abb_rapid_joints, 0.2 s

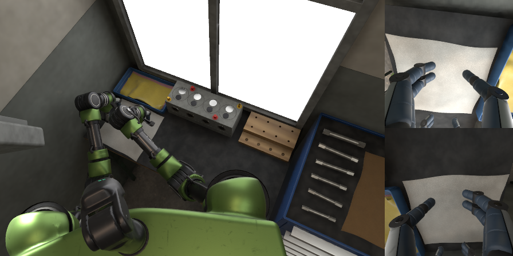R joints -37 30 83 -38 -97 -119, 581 68 54, 0 0 -100, -82 57 0, 51, tips 0 -35 145, 12 34 147, -12 33 147. L joints 2 28 87 23 -82 147, 676 198 54, 0 0 -100, 82 -58 0, 51, tips 0 35 145, 12 -33 147, -12 -33 147. Torso joints 539. Base. Camera -48 -148 1247, 44 0 -90, -15 -99 -7
T_ROB_R: MoveAbsJ [-36.8,30.2,83.5,-38.0,-97.1,-118.8], vmax, fine, tool0;
T_ROB_R: g_MoveTo 51.5;
T_ROB_R: Set_thumb [0.0,-35.1,145.4];
T_ROB_R: Set_index [11.5,33.6,146.8];
T_ROB_R: Set_middle [-11.5,33.3,146.8];
T_ROB_L: MoveAbsJ [1.9,28.0,87.2,23.2,-81.9,146.6], vmax, fine, tool0;
T_ROB_L: g_MoveTo 51.3;
T_ROB_L: Set_thumb [0.0,35.0,145.4];
T_ROB_L: Set_index [11.5,-33.4,146.7];
T_ROB_L: Set_middle [-11.5,-33.3,146.9];
Set_torso [538.8];
Set_base [0.0,0.0,0.0];

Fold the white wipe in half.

T_ROB_R: MoveAbsJ [-36.8,29.5,82.8,-37.7,-95.8,-117.7], vmax, fine, tool0;
T_ROB_R: g_MoveTo 55.8;
T_ROB_R: Set_thumb [0.0,-37.2,145.3];
T_ROB_R: Set_index [11.5,36.4,146.7];
T_ROB_R: Set_middle [-11.5,35.6,146.7];
T_ROB_L: MoveAbsJ [2.0,27.4,86.2,23.3,-80.5,146.0], vmax, fine, tool0;
T_ROB_L: g_MoveTo 55.6;
T_ROB_L: Set_thumb [0.0,37.1,145.3];
T_ROB_L: Set_index [11.5,-35.8,146.6];
T_ROB_L: Set_middle [-11.5,-35.6,146.7];
Set_base [0.1,0.0,0.0];
